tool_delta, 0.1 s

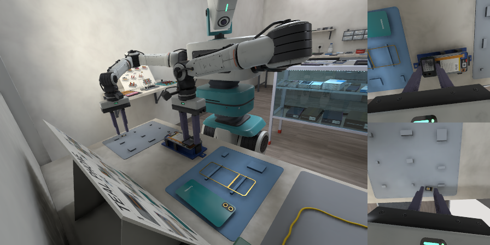R -353 364 804, 0 100 0, -83 0 -56, 33. L -5 336 605, 0 100 0, -71 0 71, 46. Base. Camera 393, -4 40 92, 99 10 0

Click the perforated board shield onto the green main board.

R500500500 L500499503500500500491 B500500500
